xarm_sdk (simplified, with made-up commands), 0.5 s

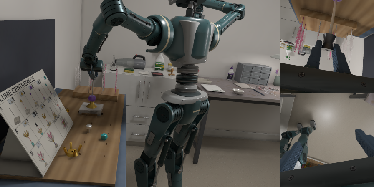R 313 -475 502, 0 0 -100, 0 -100 0, 110. L 322 377 229, 56 -48 -67, 65 76 0, 23. Base. Camera -784 1070 548, 69 -66 -30, -66 -74 11
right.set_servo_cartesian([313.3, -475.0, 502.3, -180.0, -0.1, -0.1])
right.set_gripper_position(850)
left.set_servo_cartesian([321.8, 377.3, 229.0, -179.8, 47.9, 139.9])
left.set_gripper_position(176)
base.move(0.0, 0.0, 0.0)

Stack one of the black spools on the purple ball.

right.set_servo_cartesian([313.4, -474.7, 502.3, -180.0, -0.1, -0.1])
left.set_servo_cartesian([322.4, 377.9, 154.3, -179.7, 47.9, 140.0])
left.set_gripper_position(0)
